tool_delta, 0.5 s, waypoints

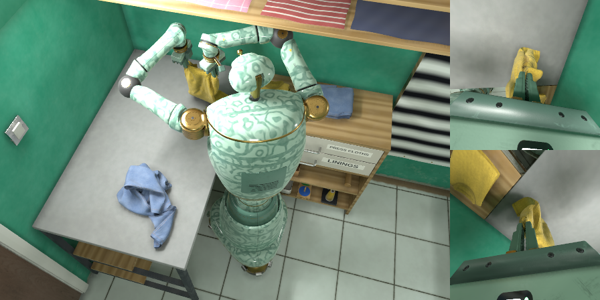R -74 1224 1194, 6 99 16, -71 15 -69, 5. L -210 1225 1256, 7 98 16, 40 -17 90, 3. Base. Camera 1501, -2 84 54, 100 2 0

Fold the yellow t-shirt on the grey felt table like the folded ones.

R499499499500500500495 L501501499500500500502 B500500500
